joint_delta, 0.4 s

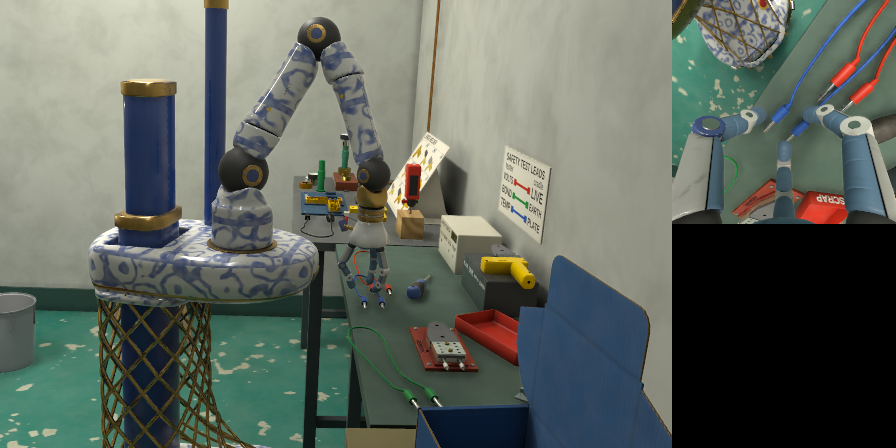R joints -39 24 -39 141 38 25 -53, 349 20 50, -1 1 -100, 94 35 -1, 48, tips 0 -31 146, 28 16 146, -28 16 146. Torso joints 528. Base. Camera 518 -1493 573, -16 96 -25, 98 17 5

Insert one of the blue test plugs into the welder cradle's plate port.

R521512524501523485481501t500500500i500500500m500500500 B500500500
